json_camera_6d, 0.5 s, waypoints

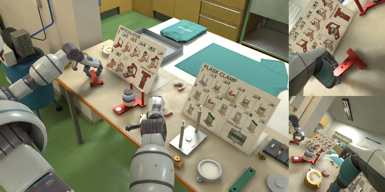R 53 76 1220, 10 30 95, 16 -95 28, 85, tips 21 -13 152, 21 130 153, 8 54 93. L -331 -143 1764, -11 54 83, -94 21 -26, 26, tips 22 -34 153, 30 -80 154, 6 -81 154. Base. Camera 1051, 0 -77 -64
{"right": {"position": [0.053, 0.076, 1.220], "rotation": [-0.982, -0.124, 0.142, 0.159, -0.947, 0.280], "gripper": 0.085, "thumb": [0.021, -0.013, 0.152], "index": [0.021, 0.130, 0.153], "middle": [0.008, 0.054, 0.093]}, "left": {"position": [-0.331, -0.143, 1.764], "rotation": [0.318, 0.814, -0.486, -0.942, 0.212, -0.261], "gripper": 0.026, "thumb": [0.022, -0.034, 0.153], "index": [0.030, -0.080, 0.154], "middle": [0.006, -0.081, 0.154]}, "base": [0.000, 0.000, 0.000]}

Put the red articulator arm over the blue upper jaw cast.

{"right": {"position": [0.053, 0.075, 1.220], "rotation": [-0.982, -0.123, 0.142, 0.159, -0.947, 0.280], "gripper": 0.061, "thumb": [0.022, 0.006, 0.153], "index": [0.021, 0.116, 0.155], "middle": [0.008, 0.055, 0.093]}, "left": {"position": [-0.333, -0.170, 1.744], "rotation": [0.318, 0.814, -0.485, -0.942, 0.212, -0.261], "gripper": 0.011, "thumb": [0.024, -0.062, 0.143], "index": [0.029, -0.061, 0.148], "middle": [0.006, -0.071, 0.151]}, "base": [0.000, 0.000, 0.000]}
